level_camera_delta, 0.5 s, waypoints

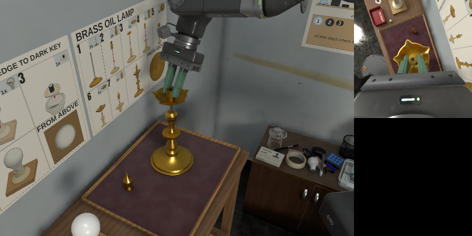R -18 426 703, -30 90 -32, -73 0 68, 22. Camera 693, 0 59 81, 100 0 0

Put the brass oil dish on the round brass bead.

R500533500500500500478
